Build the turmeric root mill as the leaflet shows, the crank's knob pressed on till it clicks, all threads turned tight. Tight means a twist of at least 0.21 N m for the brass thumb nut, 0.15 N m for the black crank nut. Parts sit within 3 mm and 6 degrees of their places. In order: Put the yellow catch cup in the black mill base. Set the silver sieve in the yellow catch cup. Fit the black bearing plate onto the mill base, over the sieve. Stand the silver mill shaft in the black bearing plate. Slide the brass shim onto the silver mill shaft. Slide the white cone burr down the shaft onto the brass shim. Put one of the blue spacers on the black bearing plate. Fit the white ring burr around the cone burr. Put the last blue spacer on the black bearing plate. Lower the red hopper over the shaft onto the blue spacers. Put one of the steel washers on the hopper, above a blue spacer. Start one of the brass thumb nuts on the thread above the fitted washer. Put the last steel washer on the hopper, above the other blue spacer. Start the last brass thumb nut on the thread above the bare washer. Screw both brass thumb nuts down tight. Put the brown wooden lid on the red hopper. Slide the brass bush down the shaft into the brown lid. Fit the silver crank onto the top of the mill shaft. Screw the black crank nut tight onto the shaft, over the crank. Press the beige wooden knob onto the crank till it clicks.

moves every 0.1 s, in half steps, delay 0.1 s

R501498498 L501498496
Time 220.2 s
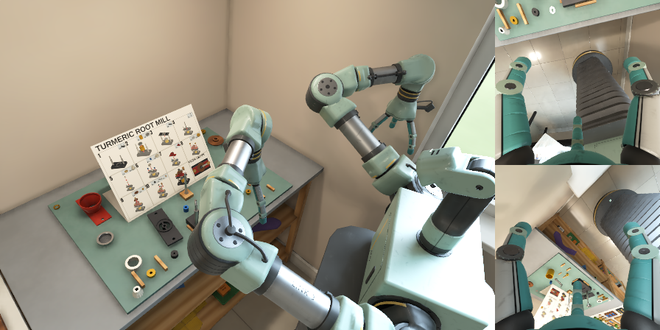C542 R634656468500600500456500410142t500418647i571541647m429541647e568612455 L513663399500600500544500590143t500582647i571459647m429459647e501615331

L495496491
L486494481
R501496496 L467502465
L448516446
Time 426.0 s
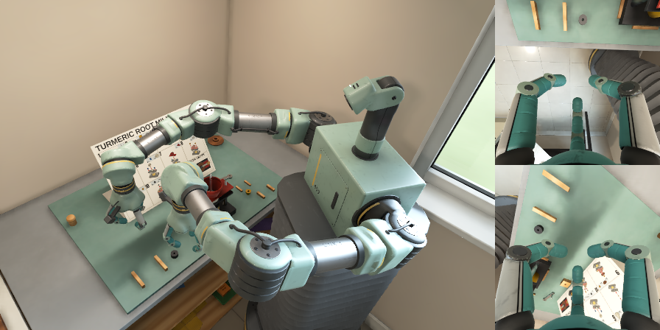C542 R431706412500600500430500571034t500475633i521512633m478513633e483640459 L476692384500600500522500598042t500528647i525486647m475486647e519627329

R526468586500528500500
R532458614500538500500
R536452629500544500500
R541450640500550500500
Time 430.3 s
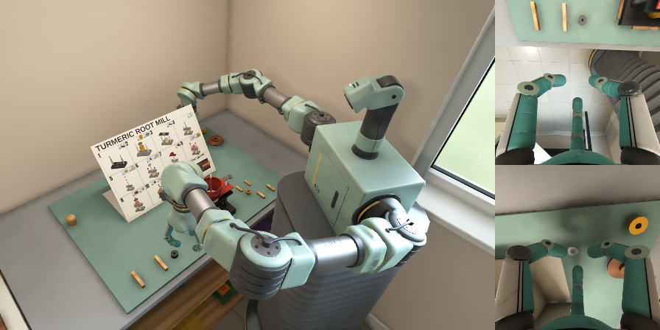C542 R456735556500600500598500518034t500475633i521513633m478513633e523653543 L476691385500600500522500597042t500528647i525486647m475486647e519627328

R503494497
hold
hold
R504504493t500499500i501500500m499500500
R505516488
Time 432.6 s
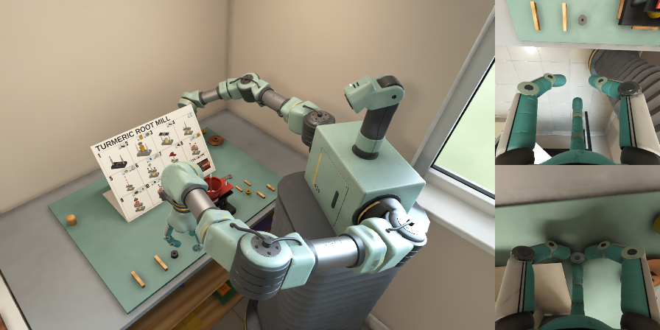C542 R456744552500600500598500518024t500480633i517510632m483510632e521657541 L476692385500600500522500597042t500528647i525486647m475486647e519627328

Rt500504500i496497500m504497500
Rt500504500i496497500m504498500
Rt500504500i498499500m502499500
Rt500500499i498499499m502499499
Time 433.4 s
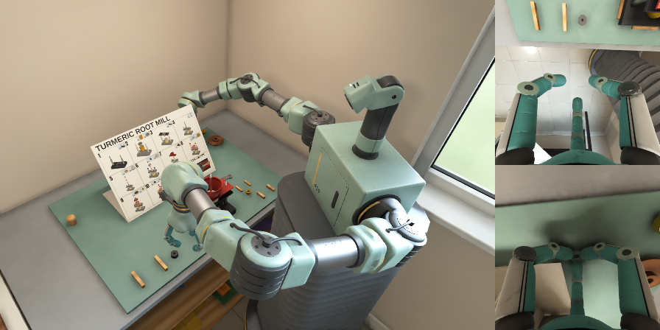C542 R457744553500600500598500518015t500483632i513507632m486507632e521657541 L476692385500600500522500597042t500528647i525486647m475486647e519627328

R508450523
R511426530
R513398532
R512372528
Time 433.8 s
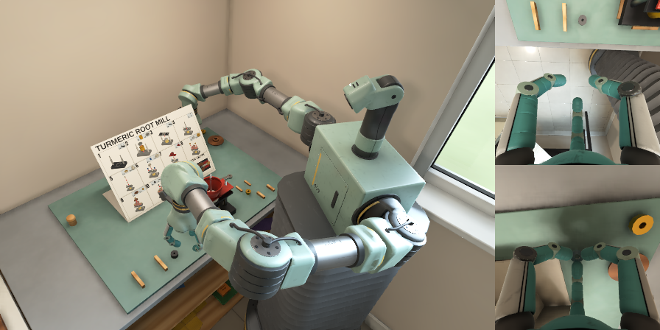C542 R457735557500600500598500518015t500483632i513507632m486507633e523654543 L476691385500600500522500597042t500528647i525486647m475486647e519627328

R512352520
R512342513
R511336509
R512336507
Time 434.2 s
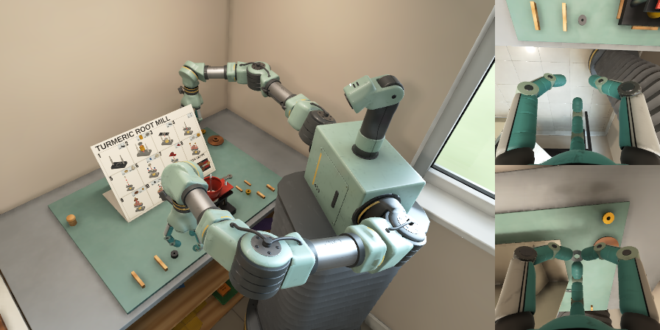C542 R459710561499600500598501518015t500483632i513507632m486507633e529647546 L476691385500600500522500598042t500528647i525486647m475486647e519627328

R510336499499500498500
R512346476499502498500
R512358440499506498500e491436484
R516386402499510498500
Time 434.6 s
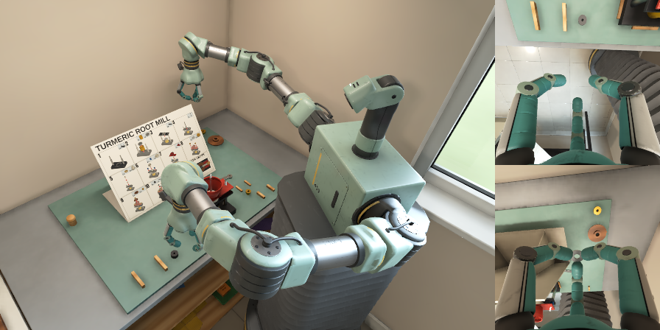C542 R460683560499600500599501517015t500483632i513507632m486507633e529638546 L476692385500600500522500598042t500528647i525486647m475486647e519627328

R520416372499512498500
R530452355499514498500
R540484347499516498500
R554510350500518500500
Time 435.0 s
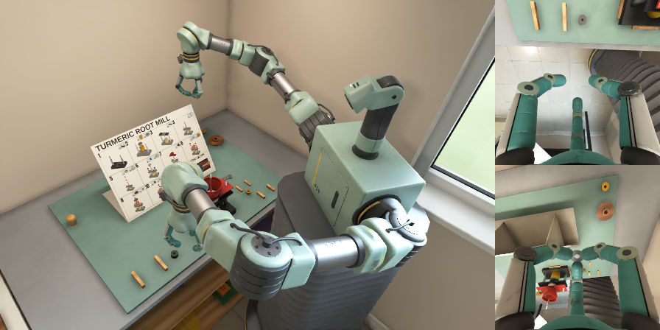C542 R464669538500600500600500510015t500483632i513507632m486507633e531632545 L477691385500600500522500597042t500528647i525486647m475486647e519627328

R563528354500518500500
R568536356498518501500
R568538356498518499500
R568540356498518499500
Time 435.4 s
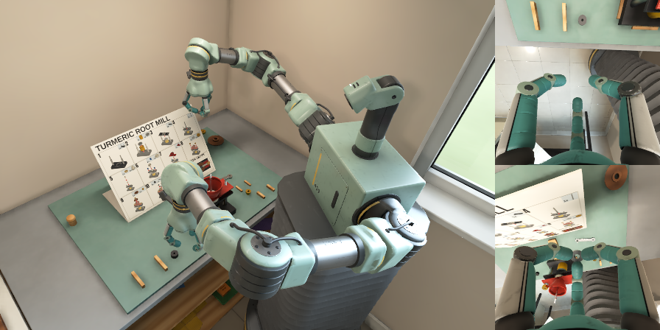C542 R474674513499600501600501499015t500483632i513507632m486507633e532636547 L476691385500600500522500597042t500528647i525486647m475486647e519627328

R567540354498518499500
R567542354498518499500e455490473
R569540354496518499500
R568542356496520499500
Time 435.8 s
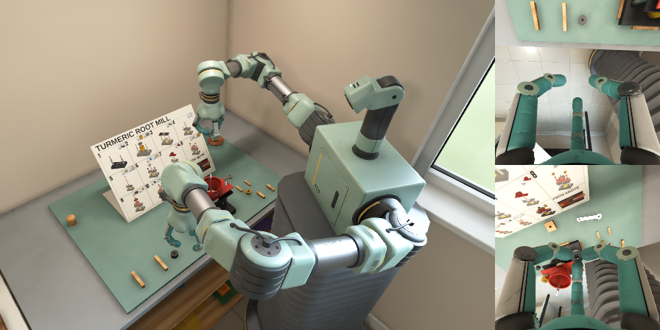C542 R486681488500600501599501488015t500483632i513507632m486507633e527636544 L476692385500600500522500597042t500528647i525486647m475486647e519627328

R568548358496520499500
R559558376498518499500
R546570404
R529570440
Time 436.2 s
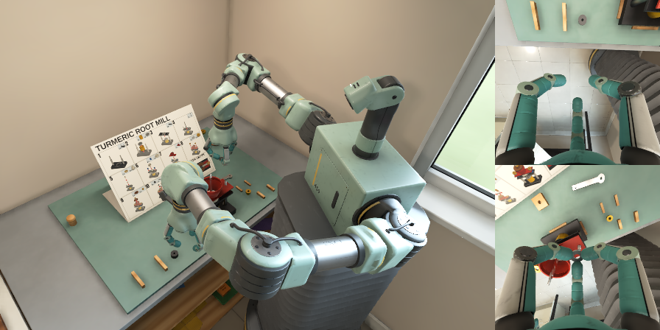C542 R497690465499600501597501477015t500483632i513507632m486507633e514634534 L476691385500600500522500597042t500528647i525486647m475486647e519627328

R517562470
R507540490
hold
hold
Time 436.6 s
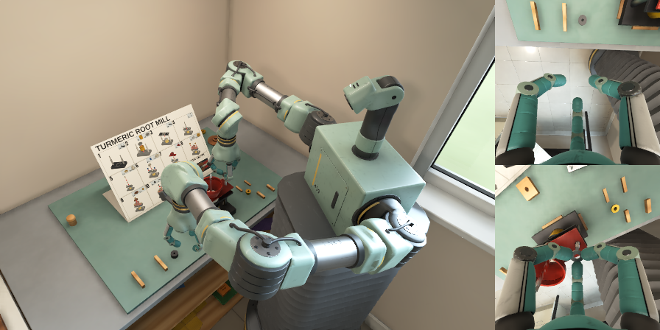C542 R499700460500600500597500476015t500483632i513507632m486507633e508639529 L476692385500600500522500597042t500528647i525486647m475486647e519627329

R503498497
hold
hold
hold
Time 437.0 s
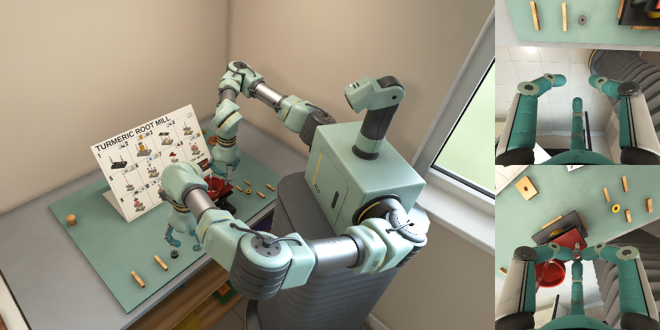C542 R499701460500600500597500476015t500483632i513507632m486507633e508640529 L476691385500600500522500597042t500528647i525486647m475486647e519627329

R502498499t500503499m506497496
hold
R502500499
hold
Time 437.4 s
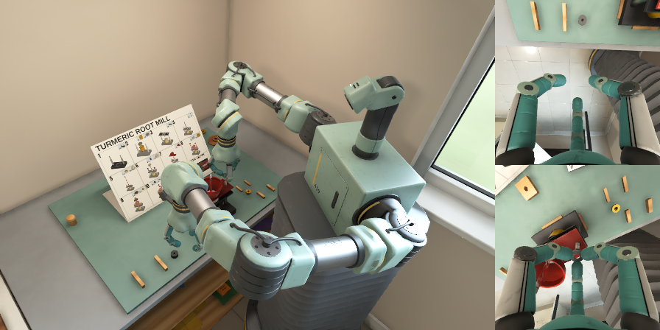C542 R499701460500600500597500476015t500483633i513507632m486507632e508640529 L476691385500600500522500598042t500528647i525486647m475486647e519627329

hold
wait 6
R505508496
R507518496
R507524496
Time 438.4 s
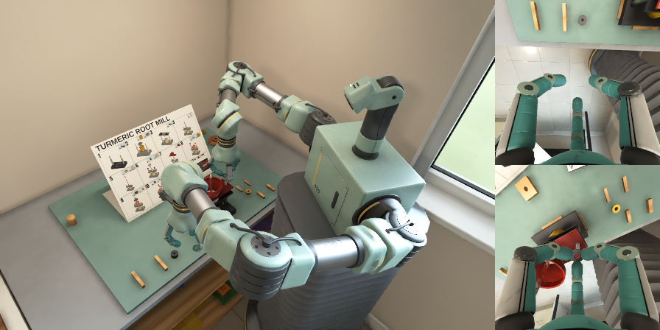C542 R499701460500600500597500476015t500483633i513507632m486507632e508640530 L476691385500600500522500597042t500528647i525486647m475486647e519627329

R505522496
R503518497
R503514497
R504508499
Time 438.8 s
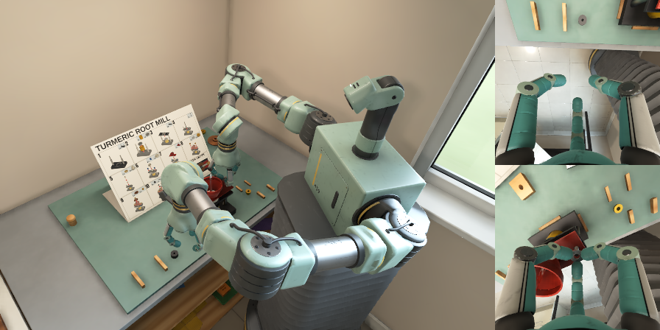C542 R500706460500600500597500476015t500483633i513507632m486507632e507642529 L476692385500600500522500597042t500528647i525486647m475486647e519627329

hold
hold
hold
R504506499t500502498i496499498m505499497
R504516499
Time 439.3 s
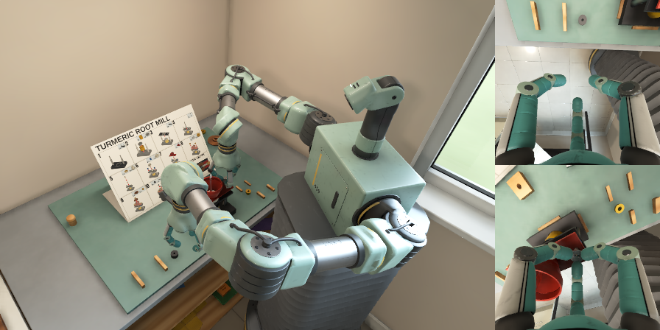C542 R500707460500600500597500476015t500483633i513507632m486507632e507643529 L476692385500600500522500598042t500528647i525486647m475486647e519627329

R504520499
R502518499i496498498m505498497
hold
Rt500504498i496497497m505497496
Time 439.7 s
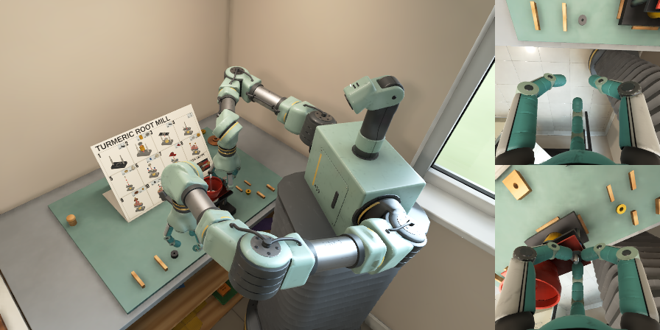C542 R500710460500600500597500476015t500483633i513507632m487508632e507645529 L476692385500600500522500597042t500528647i525486647m475486647e519627329

Rt500503499i497498498m504497497
hold
hold
Rt500501499i499499499m502498499
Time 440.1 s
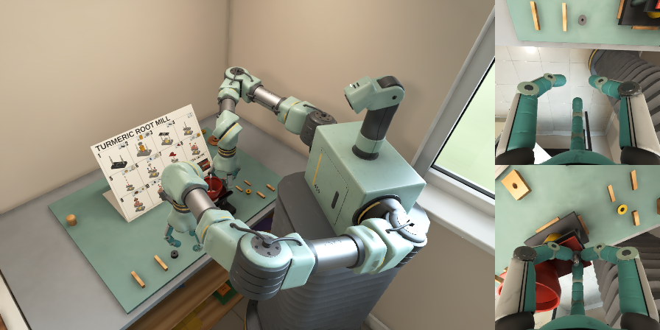C542 R500711460500600500597500476015t500483633i513507632m487508632e507645529 L476691385500600500522500597042t500528647i525486647m475486647e519627329

Rt500500499i500499500m501500500
Rt500498500i501501500m499501500
R504498499t500497500i503502500m497502500
Rt500495500i504503500m496502500
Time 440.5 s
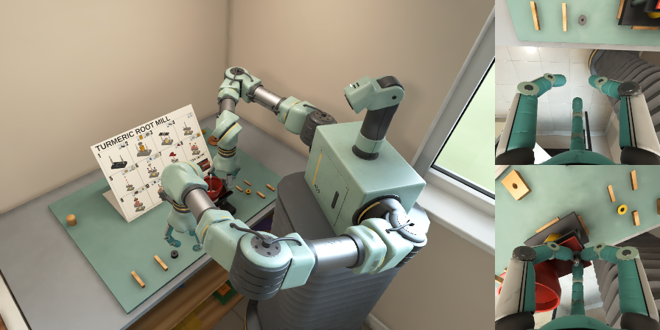C542 R500711460500600500597500476017t500482632i513508632m486509632e507645529 L476692385500600500522500597042t500528647i525486647m475486647e519627329

Rt500493500i508504500m493504500
Rt500494500m494503500
hold
hold
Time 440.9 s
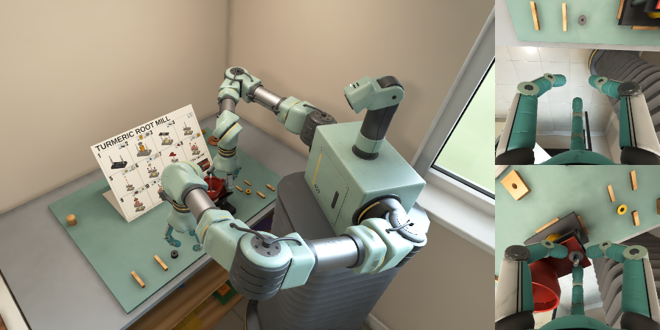C542 R500711460500600500597500476032t500475632i520511632m480512632e507645529 L476691385500600500522500597042t500528647i525486647m475486647e519627329

Rt500501500i501501500
R502490499
R501476502
R494456516e517476516
R484440538e536468533
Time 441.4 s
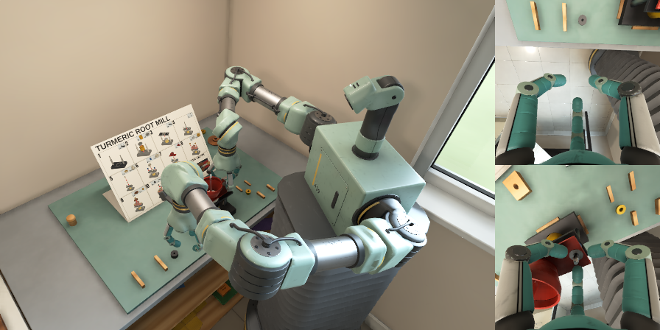C542 R500709460500600500597500476033t500475632i522513632m479512632e507645529 L476692385500600500522500597042t500528647i525486647m475486647e519627329

R473430566
R462424587
R460426594
R463434589500500500500
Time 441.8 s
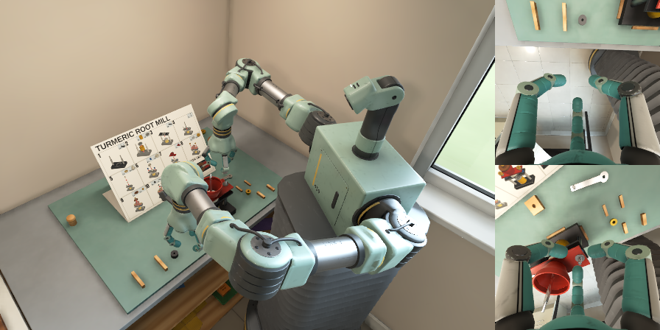C542 R494697472500600500597500476033t500475632i522513632m479512632e516640537 L477691385500600500522500597042t500528647i525486647m475486647e519627329

R470448571
R479462550
R487476529
hold
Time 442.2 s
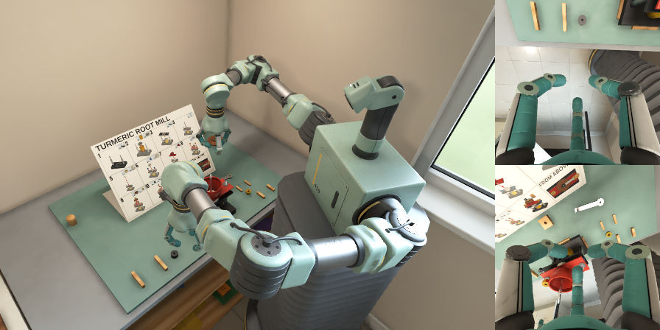C542 R489689484500600499597500476033t500475632i522513632m479512632e525639543 L476691385500600500522500597042t500528647i525486647m475486647e519627328

hold
R502496499
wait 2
Rt500497502i502501502m498501502
Rt500486511i512507511m487507511
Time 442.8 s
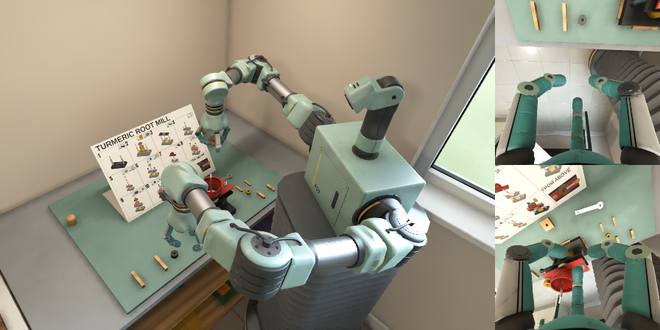C542 R488688485500600500597500476034t500475632i522513632m479512632e526639544 L476692385500600500522500597042t500528647i525486647m475486647e519627328

Rt500469515i530517516m469517516
Rt500457512i540523512m460523512
Rt500461504i535520503m465520503
Rt500474499i522513498m478513498
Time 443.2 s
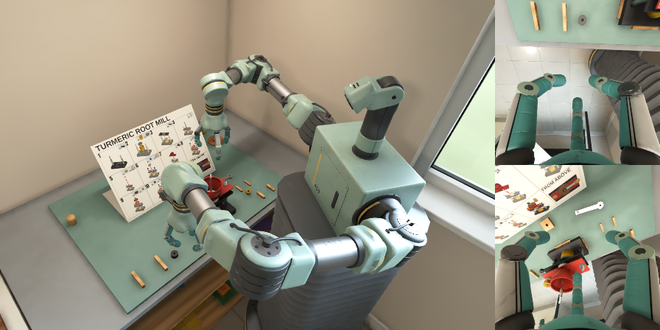C542 R488688485500600500597500476112t500437649i556532649m444532649e526639544 L476691385500600500522500597042t500528647i525486647m475486647e519627328

Rt500487498
hold
hold
R497490511t500511500i493496500m508496500
R491482527t500513500i489494500m511494500
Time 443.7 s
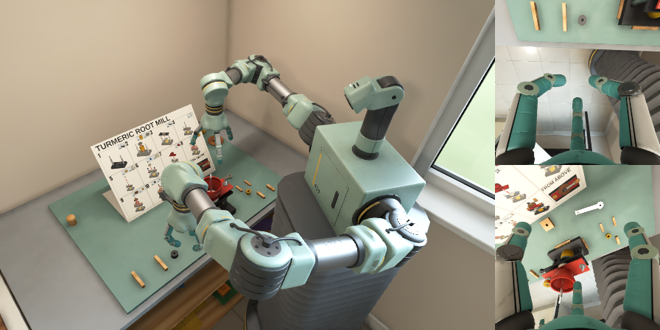C542 R488688485500600500597500476142t500418647i571541647m429541647e526639544 L476691385500600500522500597042t500528647i525486647m475486647e519627328

R480468553t500511499i491495499m509495499
R469458575t500507499i492495499m509495499
R459446599t500505500i491494500m510494500
R451440613t500505500i490494500m511494500
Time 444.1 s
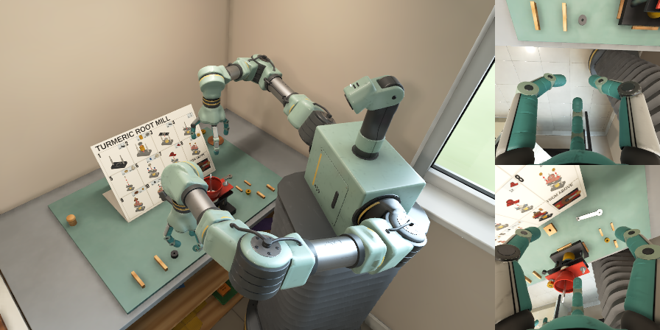C542 R484684493500600499597500476120t500432647i559534647m441534647e529639546 L476692385500600500522500597042t500528647i525486647m475486647e519627328

R447434623t500505500i490494500m511494500
R446432627t500507500i490494500m510494500
R449436631t500507500i490494500m510494500
R453444636502502501500t500508500i490494500m510494500e493460490
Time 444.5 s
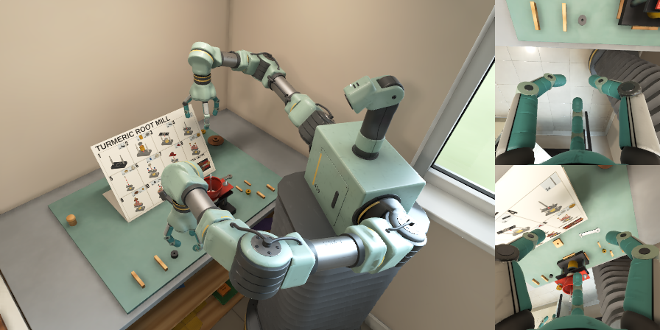C542 R475673514500600499597499476096t500439647i547527647m454527646e533638547 L476691385500600500522500597042t500528647i525486647m475486647e519627328

R461464642502510501500t500508500i490494500m510494500
R471484649502518501500t500509500i489494500m510494500
R484512650504526501500t500509500i489494500m510494500
R494534649504532501500t500512500i490494500m509495500
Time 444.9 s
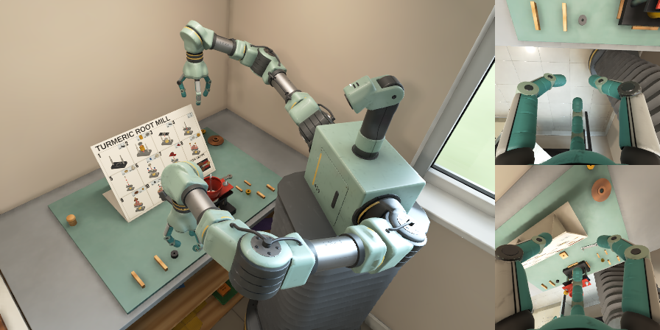C542 R467667538500600498596499471071t500450647i535520647m466520647e533633546 L476691385500600500522500598042t500528647i525486647m475486647e519627328

R502558641504534501500t500512500i495497500m504497500
R506580627502534501500t500512500i496498500m503498500
R508604602502524501500t500502500
R509624576502514501500t500503499i493496498m507496498
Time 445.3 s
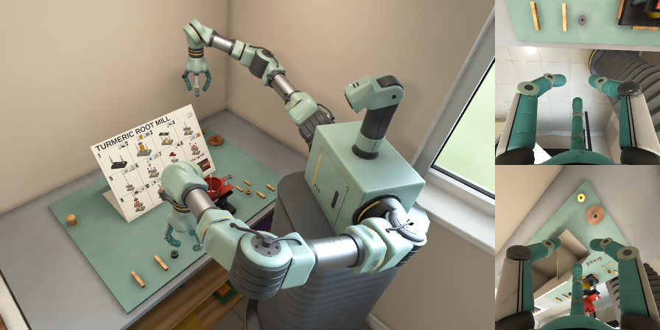C542 R465676564500600499589499454048t500464647i526515647m473515647e532635546 L476691385500600500522500597042t500528647i525486647m475486647e519627328

R510640549t500504500i499500500m501500500
R511646532
R510648520t500504500
R511644518i502501500
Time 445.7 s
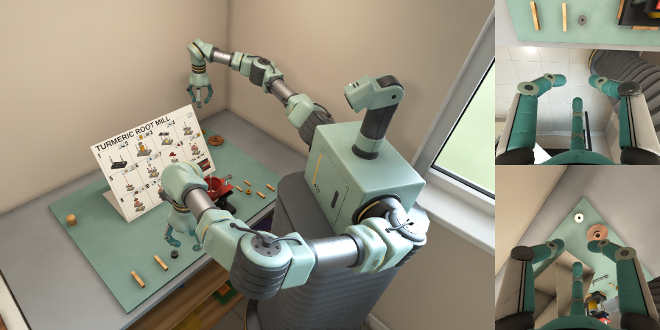C542 R466700575500600499586500448041t500469647i523514646m476514646e532644548 L476692385500600500522500597042t500528647i525486647m475486647e519627328

R510628514
R510608512
R507576509
R505552505
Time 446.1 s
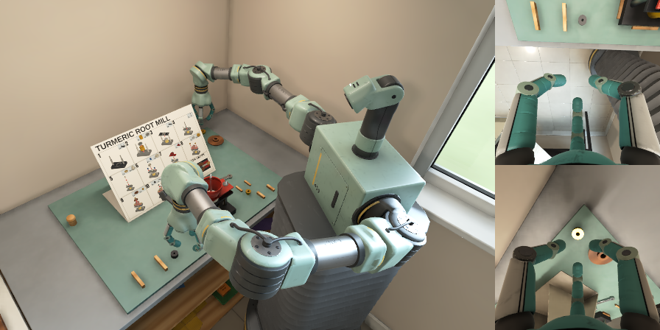C542 R467724578500600500586500448042t500471646i525515646m475515646e530652547 L476691385500600500522500597042t500528647i525486647m475486647e519627328

R504524501
hold
hold
hold
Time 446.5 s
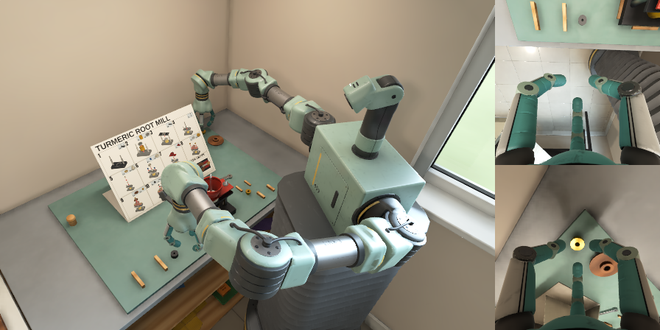C542 R468731579500600500586500448042t500471646i525515646m475515646e529654546 L476692385500600500522500597042t500528647i525486647m475486647e519627328

hold
hold
R503494497
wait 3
R503508497
R503522497
R503534497501500498500
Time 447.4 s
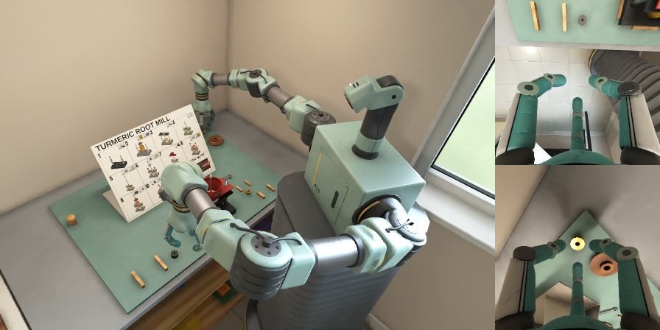C542 R468731579499600500586500448042t500471646i525515646m475515646e529654546 L476691385500600500522500597042t500528647i525486647m475486647e519627328

R503536497
R503530497
R503520497
hold
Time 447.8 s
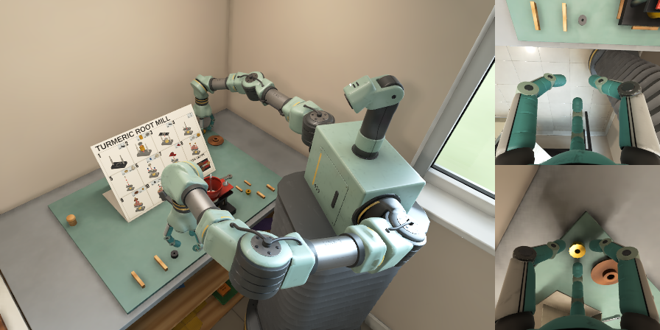C542 R468738579501600500586499448042t500471646i525515646m475515646e526657544 L476692385500600500522500597042t500528647i525486647m475486647e519627328

R504500499
hold
hold
hold
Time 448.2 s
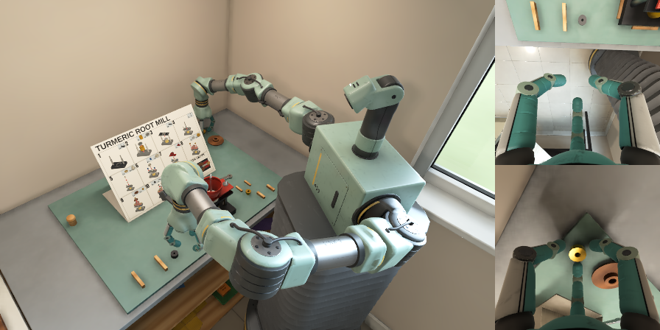C542 R468740579501600500585500448042t500471646i525515646m475515646e525658544 L477691385500600500522500597042t500528647i525486647m475486647e519627328

Rt500505500i496498500m504497500
hold
Rt500505500i496498500m504497500
Rt500505500i496497500m504498500
Rt500505500i496497500m504498500
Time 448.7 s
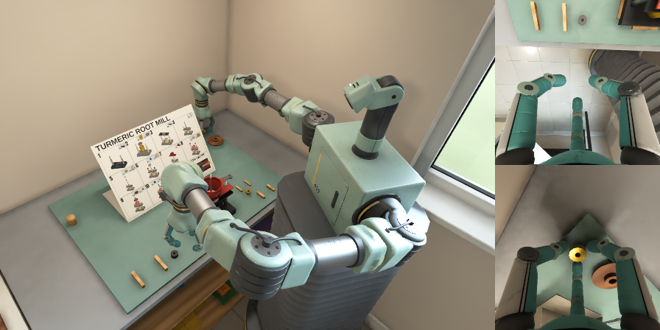C542 R467740579501600500586500448033t500476646i522513646m479512647e525658544 L476691385500600500522500598042t500528647i525486647m475486647e519627328

Rt500505500i496497500m504498500
Rt500505500i496498500m504498500
Rt500502500i499500500m501500500
Rt500503498i495497497m505497497
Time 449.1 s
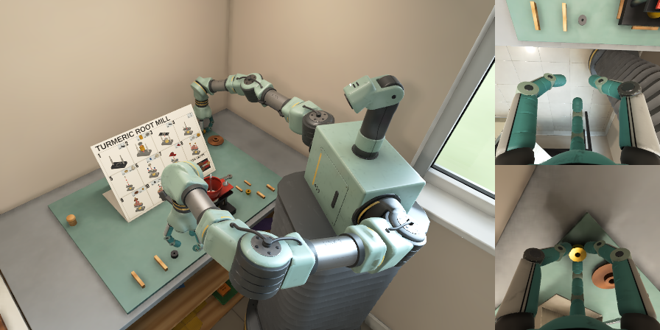C542 R467740579501600500586500448024t500481647i518511647m482510647e525658544 L476691385500600500522500597042t500528647i525486647m475486647e519627328

Rt500507496i490494494m511493494
Rt500510495i486492492m514491492
Ri487493494
R505486496m513493494 L501494496
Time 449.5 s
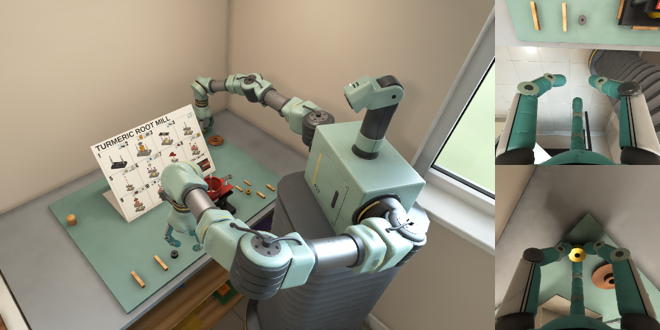C542 R467740579501600500586500448022t500482646i517509645m483509646e525658544 L476692385500600500522500597042t500528647i525486647m475486647e519627328

R505472496i488493495 L497486488
R505446496 L489484474
R505420496 L478488458
R503390497 L470498446
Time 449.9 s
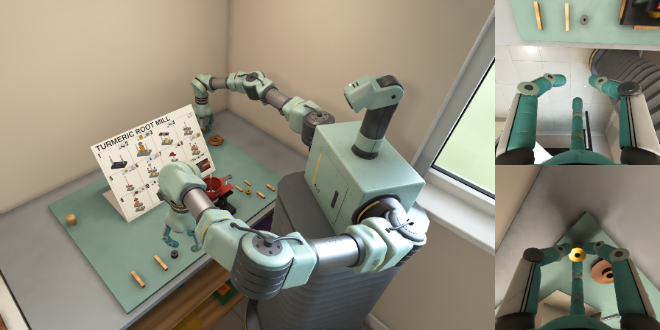C542 R468735579501600500586500448022t500482646i517509646m483509646e527656545 L475690383500600500522500598042t500528647i525486647m475486647e520626328

R503366497 L467504441
R503352497 L470506446
R505344496 L478506458
R505344495e489444491 L487504475
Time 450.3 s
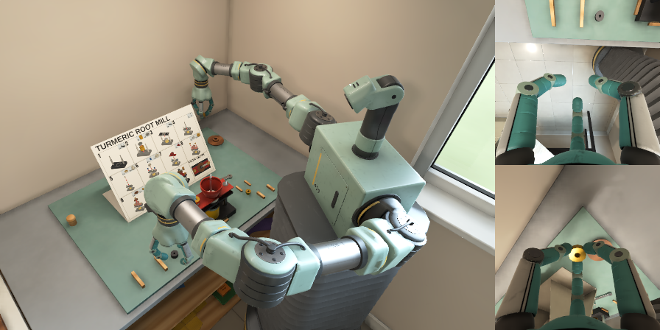C542 R468712579500600500586500448022t500482646i517509646m483509646e531649548 L469691373500600500522500598042t500528647i525486647m475486647e521626325

R504342491
R502346477
R500350454
R498368426
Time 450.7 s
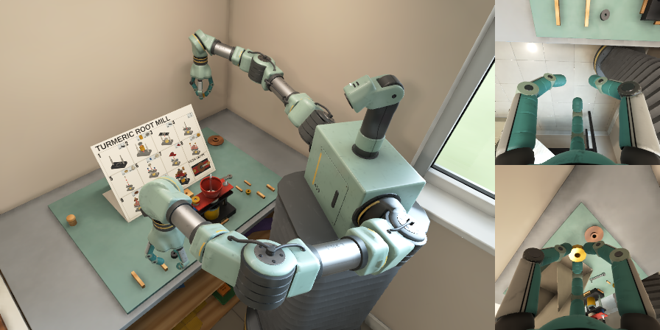C542 R467685577500600500585500448022t500482646i517509646m483509646e531640547 L468691371500600500522500597042t500528647i525486647m475486647e521627324

R496390395
R493424371
R493458357
R491490349
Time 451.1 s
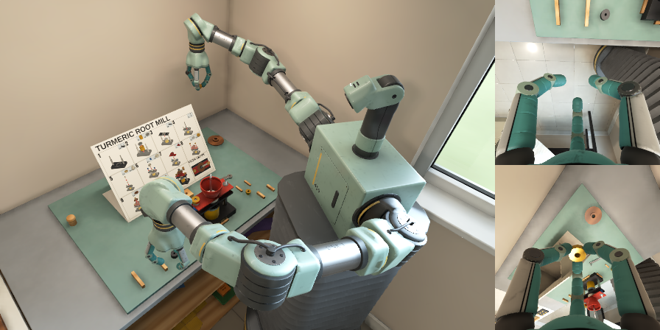C542 R466668559500600501586500448022t500482646i517509646m483509646e532632546 L468691371500600500522500597042t500528647i525486647m475486647e521627324

R490510347498500501500
R490522345
R490526345
R490528345
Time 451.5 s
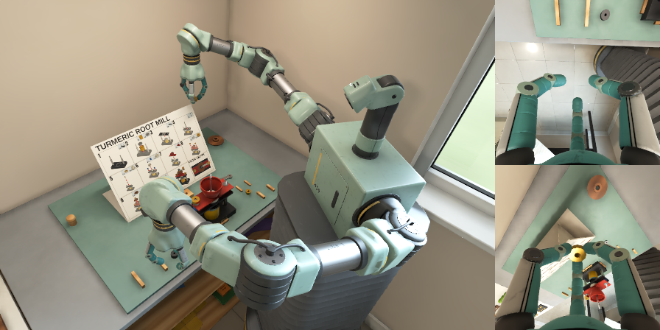C542 R464669533500600501586501448021t500482646i517509646m483509646e530633545 L468691371500600500522500598042t500528647i525486647m475486647e521627324

R490530345e450498468
R488530346e441498460
R488530346e435496452
R488530346e429502445
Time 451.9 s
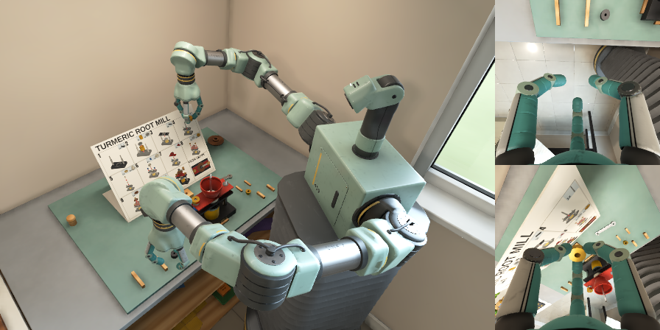C542 R462675506500600501586501448021t500482646i517509646m483509646e523633541 L468691371500600500522500597042t500528647i525486647m475486647e521627324

R490530345e424502436
R490532347e422508430
R491536351e422508422
R491538365
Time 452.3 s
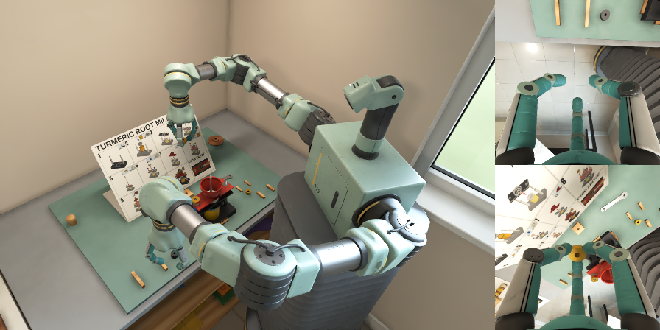C542 R460681480500600501586500448021t500482646i517509646m483509646e510633530 L468691371500600500522500598042t500528647i525486647m475486647e521627324

R492540384
R495540416
R498536449
R501526475
